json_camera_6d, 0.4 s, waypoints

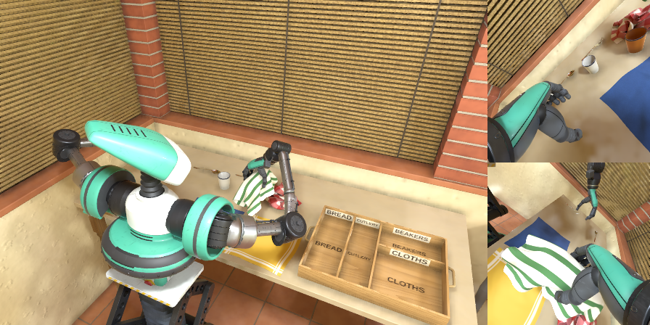R 49 87 1470, 0 84 54, -90 -23 37, 64, tips 17 5 124, 21 85 125, 4 84 125, -13 84 121, -28 82 109. L -342 38 1658, 2 84 54, -57 46 -69, 69, tips 15 -5 124, 21 -89 125, 4 -89 125, -13 -90 122, -28 -92 108. Base. Camera 1915, -1 -84 -54
{"right": {"position": [0.049, 0.087, 1.470], "rotation": [-0.435, 0.491, -0.754, -0.900, -0.235, 0.367], "gripper": 0.064, "thumb": [0.017, 0.005, 0.124], "index": [0.021, 0.085, 0.125], "middle": [0.004, 0.084, 0.125], "ring": [-0.013, 0.084, 0.121], "little": [-0.028, 0.082, 0.109]}, "left": {"position": [-0.342, 0.038, 1.658], "rotation": [0.822, 0.292, -0.488, -0.568, 0.456, -0.685], "gripper": 0.069, "thumb": [0.015, -0.005, 0.124], "index": [0.021, -0.089, 0.125], "middle": [0.004, -0.089, 0.125], "ring": [-0.013, -0.090, 0.122], "little": [-0.028, -0.092, 0.108]}, "base": [0.000, 0.000, 0.000]}

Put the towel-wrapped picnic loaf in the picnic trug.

{"right": {"position": [0.050, 0.087, 1.470], "rotation": [-0.435, 0.491, -0.755, -0.900, -0.235, 0.366], "gripper": 0.049, "thumb": [0.016, 0.027, 0.122], "index": [0.020, 0.074, 0.124], "middle": [0.004, 0.078, 0.124], "ring": [-0.013, 0.081, 0.121], "little": [-0.028, 0.081, 0.109]}, "left": {"position": [-0.341, 0.038, 1.658], "rotation": [0.823, 0.292, -0.488, -0.568, 0.455, -0.686], "gripper": 0.070, "thumb": [0.015, -0.005, 0.124], "index": [0.021, -0.089, 0.125], "middle": [0.004, -0.090, 0.125], "ring": [-0.013, -0.090, 0.122], "little": [-0.028, -0.092, 0.108]}, "base": [-0.001, -0.010, 0.000]}
